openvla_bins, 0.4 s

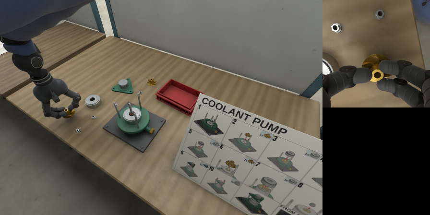R -421 16 704, 1 64 77, -80 46 -37, 8, tips 0 -18 159, 15 14 160, -15 12 160. Base. Camera 590, -2 -64 -77

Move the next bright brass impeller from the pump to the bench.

129 138 139 128 128 128 0 128 128 128 128 128 128 128 128 128 128 128 128
